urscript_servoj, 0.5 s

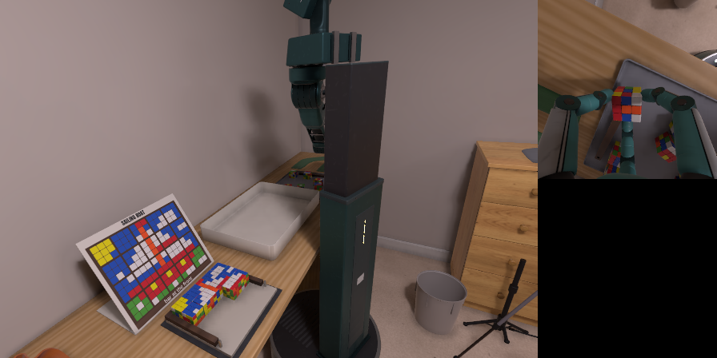R joints 66 37 54 -11 -43 -165, 308 -557 860, 4 -15 -99, -23 96 -15, 44, tips 0 -32 152, 26 15 152, -25 14 151. Torso joints 723. Base. Camera -584 768 1443, 71 -60 -38, -66 -75 -7
servoj([1.1528, 0.6536, 0.9371, -0.1919, -0.7542, -2.8758])
rq_move(179)
set_thumb([0.000, -0.032, 0.152])
set_index([0.026, 0.015, 0.152])
set_middle([-0.025, 0.014, 0.151])
set_torso([0.723])
set_base([0.000, 0.000, 0.0000])

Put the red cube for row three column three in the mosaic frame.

servoj([0.9231, 0.5276, 1.4166, -0.1882, -1.1496, -2.8437])
rq_move(204)
set_thumb([0.000, -0.020, 0.148])
set_index([0.010, 0.006, 0.146])
set_middle([-0.013, 0.007, 0.146])
set_base([0.000, 0.000, 0.0001])
